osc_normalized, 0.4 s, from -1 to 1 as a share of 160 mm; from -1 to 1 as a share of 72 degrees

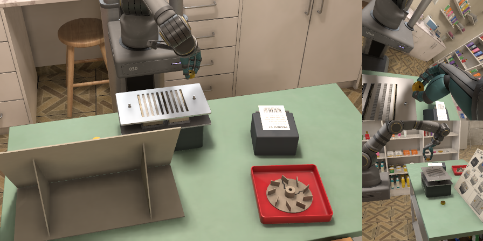R 451 91 980, 0 1 -100, -76 65 0, 21, tips 13 22 104, 20 56 106, 5 55 105. Base. Camera 1567 -180 1748, -75 16 -64, 22 98 0

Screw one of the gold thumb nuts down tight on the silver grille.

[0.097, 0.016, -0.114, 0.000, 0.002, 0.177, 0.84, 0.000, 0.000, 0.000, 0.000, 0.000, 0.000, 0.000, 0.000, 0.000, 0.000, 0.000, 0.000]
